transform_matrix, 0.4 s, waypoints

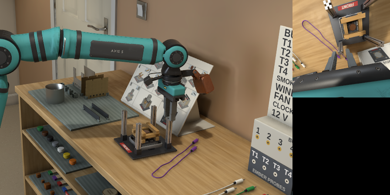R 596 -444 137, 1 0 -100, 43 90 0, 29. Base. Camera -669 -1296 795, 74 56 -36, 62 -79 4
matrix: -0.905 0.426 0.005 0.596 0.426 0.905 -0.005 -0.444 -0.007 -0.002 -1.000 0.137; gripper: 0.029
base: 0.000 0.000 0.000

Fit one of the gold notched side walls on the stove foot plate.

matrix: -0.911 0.413 0.004 0.627 0.413 0.911 -0.005 -0.358 -0.005 -0.003 -1.000 0.165
